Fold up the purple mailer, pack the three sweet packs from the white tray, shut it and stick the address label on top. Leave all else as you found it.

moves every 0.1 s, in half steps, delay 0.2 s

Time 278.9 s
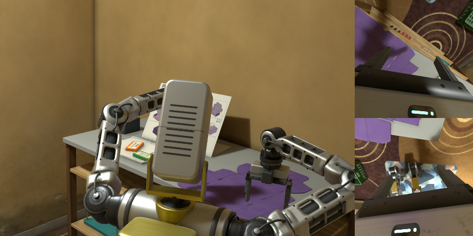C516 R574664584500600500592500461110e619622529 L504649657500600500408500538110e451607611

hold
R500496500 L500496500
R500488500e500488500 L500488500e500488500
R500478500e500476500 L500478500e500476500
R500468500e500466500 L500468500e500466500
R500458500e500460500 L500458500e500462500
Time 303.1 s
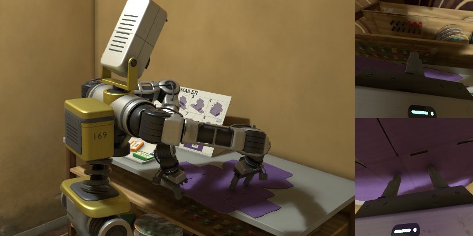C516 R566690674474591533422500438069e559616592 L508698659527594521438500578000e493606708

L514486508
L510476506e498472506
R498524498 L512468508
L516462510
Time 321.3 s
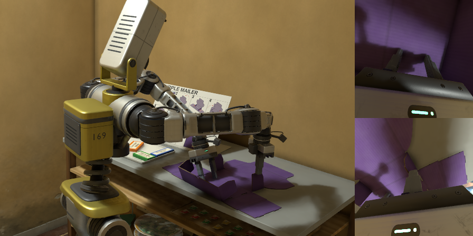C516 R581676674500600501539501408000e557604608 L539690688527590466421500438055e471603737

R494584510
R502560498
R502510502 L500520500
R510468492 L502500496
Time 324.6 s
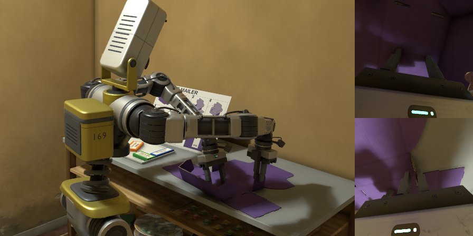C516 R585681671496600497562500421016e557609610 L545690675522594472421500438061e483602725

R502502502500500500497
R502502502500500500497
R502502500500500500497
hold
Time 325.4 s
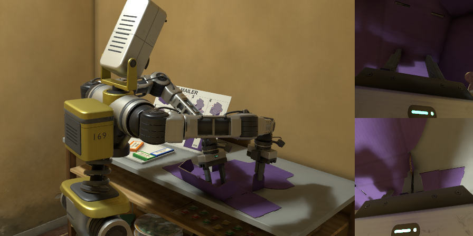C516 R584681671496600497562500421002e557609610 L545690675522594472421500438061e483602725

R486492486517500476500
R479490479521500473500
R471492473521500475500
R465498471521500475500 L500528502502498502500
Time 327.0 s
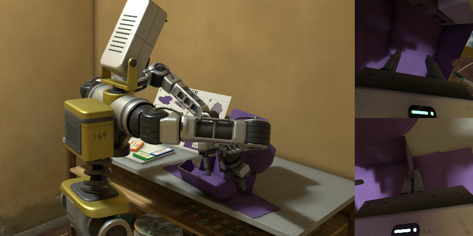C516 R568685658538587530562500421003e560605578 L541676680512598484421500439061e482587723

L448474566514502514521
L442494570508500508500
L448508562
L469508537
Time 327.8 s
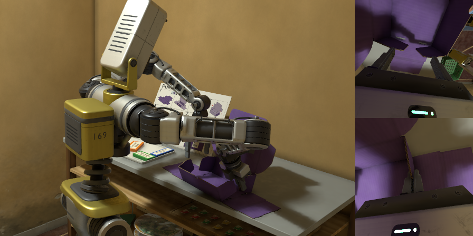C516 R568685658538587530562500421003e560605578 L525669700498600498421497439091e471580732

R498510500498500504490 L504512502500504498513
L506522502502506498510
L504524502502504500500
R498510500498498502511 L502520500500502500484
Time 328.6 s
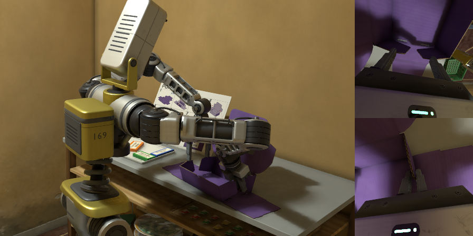C516 R568686658537588530562500421025e560605579 L527673700500600499419499442071e472582732

R484462488496502506500 L500528500500498500500
R475428475492504512492 L500526500500498500487
R483426465488504516500
R499444454483504520480
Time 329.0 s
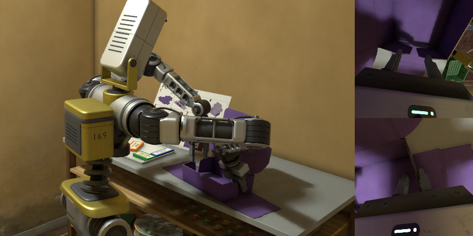C516 R565680656535590527561500420025e559600576 L527674701501600501419502441045e473582731

R528482441481506525500
R554514430481508527500
R562532424485512524500
R560540424489518520500
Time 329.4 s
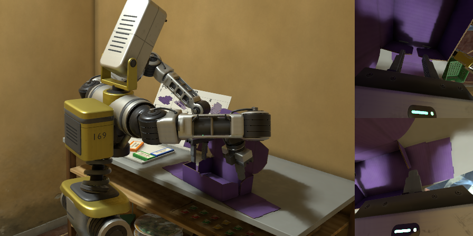C516 R568671644521597515557500418000e557597567 L527674701502600501419502441044e473582731

R560544424489522518500e493512476
R556546426490524516500
R550550437492522514500 L498520500
R540556449494516512500
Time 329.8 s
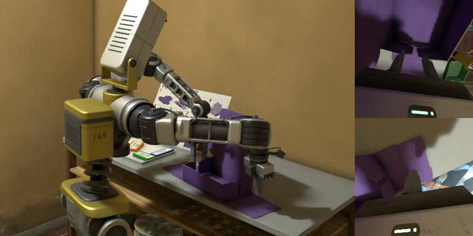C516 R581680627507600504545501411000e555600561 L527674701502600501419502441044e473582731

R523536473496508506500
R508512492
hold
hold
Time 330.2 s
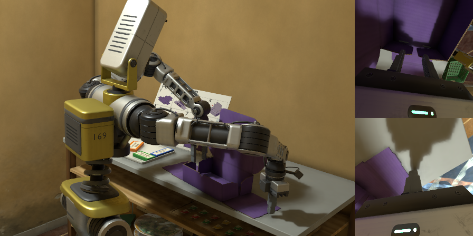C516 R587689618500600500536500407000e556604561 L527674701502600501419502441044e473582731

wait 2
R500500502
hold
R502500502
hold
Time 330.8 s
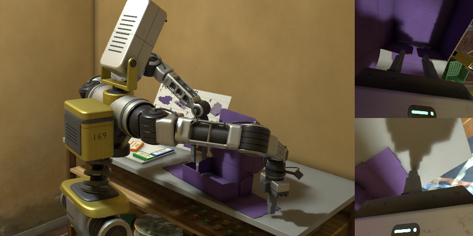C516 R587689618500600500536500407000e556603561 L527674701502600501419502441044e473582731

hold
R504514508500498500500
R504526512500496500500
R500520514
R494506516
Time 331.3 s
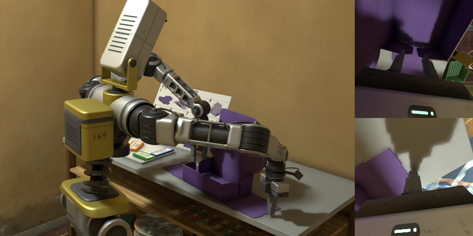C516 R587691620500600500537500407000e556605563 L527674701502600501419502441044e473582731

hold
hold
R498490508
R496478510
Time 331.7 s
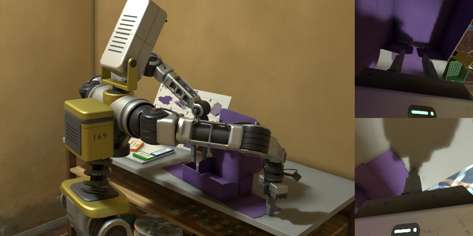C516 R587692621501600499537499407000e557605564 L527674700502600501419502441044e473582730

R494466514
R489460518
R485458524
R481460529
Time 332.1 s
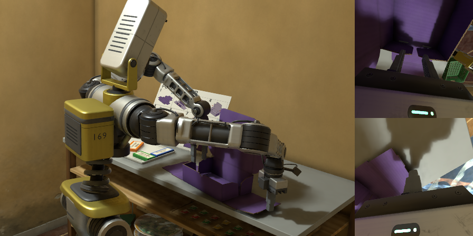C516 R586685622501600499537499407000e556602563 L527674700502600501419502441044e473582731

R477464533e502478510
R479474531504500502500
R498502506510500508500
R519530479518500515500
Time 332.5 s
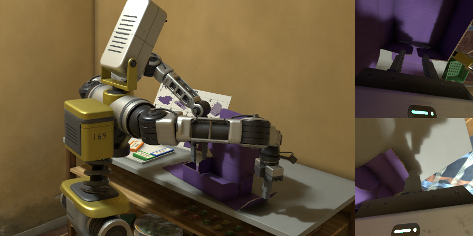C516 R582677627501600500537500407000e556598564 L527674700502600501419502441044e473582731

R523540473523500519500
R519536481525500519500
R514532484523500519500
R512532486524500517500
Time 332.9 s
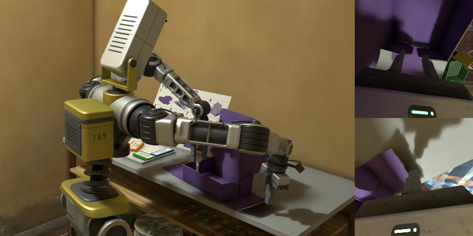C516 R586684622488598515537519409000e554604558 L527674700502600501419502441044e473582731

R508532492524500517500
R502528500522500517500
R492508514514500510500
R483486525
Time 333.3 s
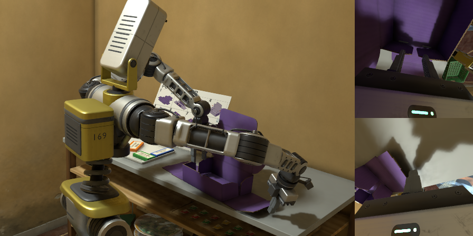C516 R587690620476592532533539414000e554610557 L527674700502600501419502441044e473582731

R481470527502500502500
R481462529504500504500
R475462535504500504500
R473460537506500504510
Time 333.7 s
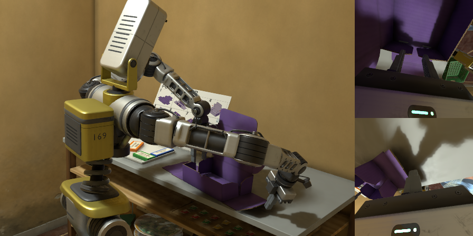C516 R584684625473590535532543415000e553609556 L527674700502600501419502441044e473582731

R473460539506496502509e504482504
R471462541508490502513
R467466545512486500500
R467472547514482496527
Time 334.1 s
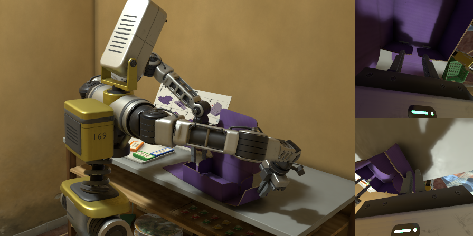C516 R577675633471587539534547419013e554605556 L527674700502600501419502441044e473582731

R464482549514478494500
R464492551514480496508
R462508551510484498500
R462518549508490500500
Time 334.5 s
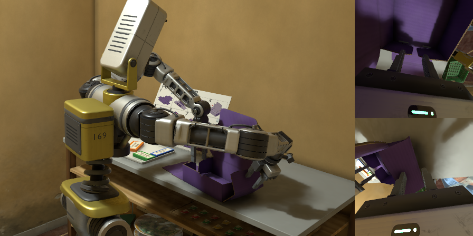C516 R570670644468584544547554430048e555606559 L527674700502600501419502441044e473582731

R463526547
R467532543500498500497e511504532
R475542533492500490500
R485556520485500478497
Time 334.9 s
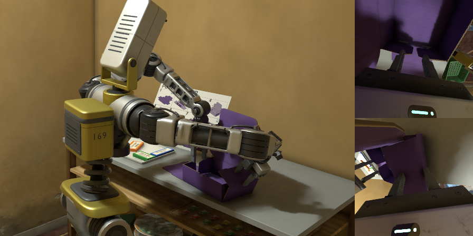C516 R562671654466582546550557435043e557606564 L527674700502600501419502441044e473582730

R498564508483502471500
R504566502485504468497
R506506504500500502500 L506506504500500502500
R506494506504500512500
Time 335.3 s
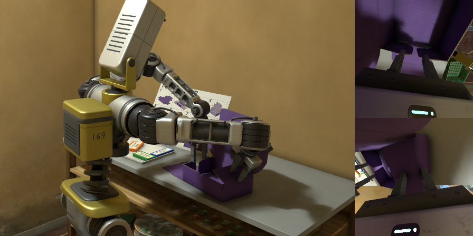C516 R560673656485592537559538429036e558601569 L527674700502600501419502441044e474582730

R506490502
R498502500500500498503
hold
hold
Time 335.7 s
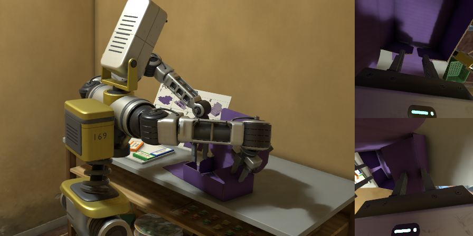C516 R561672657480590538557543429038e558602568 L528674701502600501419502441045e473582730

hold
R502504500500500498503
R502508500
R502512500498500500500
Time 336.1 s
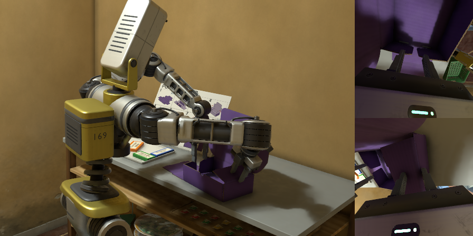C516 R561672657481590539557543430041e558602568 L528674701502600501419502441045e473582730

R502516500
R502516500
R502516502500498500500
R502514502500498500503
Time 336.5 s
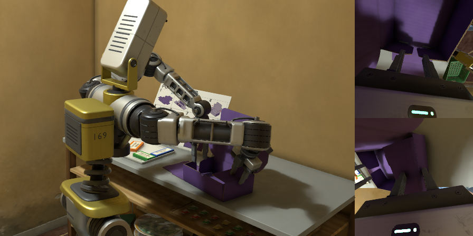C516 R561674657480590538557542429041e558603568 L528674701502600501419502441045e473582730

R502514500498500500500
R502516500
R502516500
R502516500
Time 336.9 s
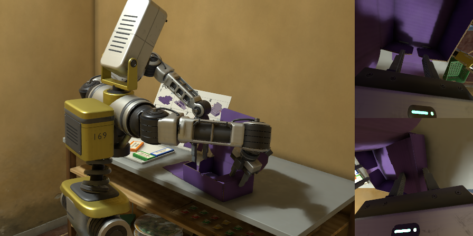C516 R561677657480590538557542430045e558604569 L528674701502600501419502441045e473582730

R502514502
hold
hold
R504508498496500486494 L498516498
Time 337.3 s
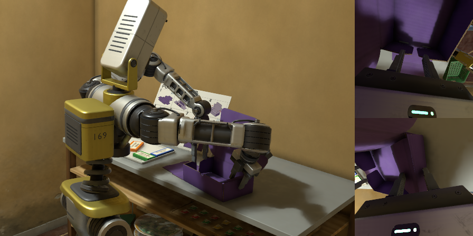C516 R561679657480590538557542430045e558605570 L528674701502600501419502441045e473582730

R506512498495502472489 L496524498e502520508
R508512500493504468500 L494526498
R508514500493506468485
R508514500495506468500
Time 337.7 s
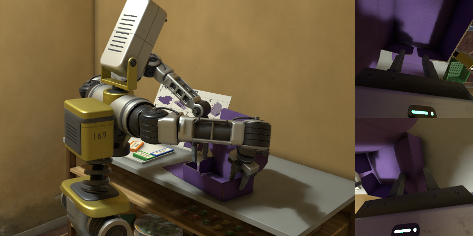C516 R562680657496593535562530428045e559601571 L528675701503600502419503441044e473583731

R508514500495506468486
R508514502495506470500
R506516502497508470500
R506520502499510468500e505512528
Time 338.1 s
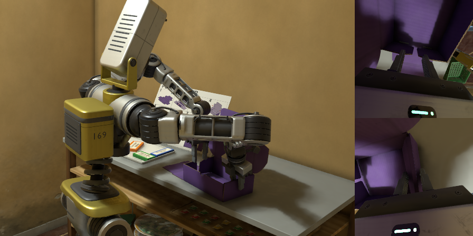C516 R563682657520593532564513424029e559600575 L528675701503600502419504441043e473583731

R506520502501510470471
R506514500501506482500
R508512498
R508512496
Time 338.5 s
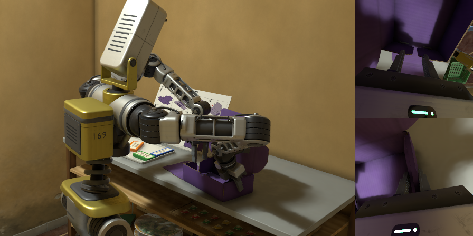C516 R563684657539586532561502420020e560603579 L528675701503600502419504441044e473583731

R508510494
R508508494
R502502502500500500500 L502502502500500500500
hold
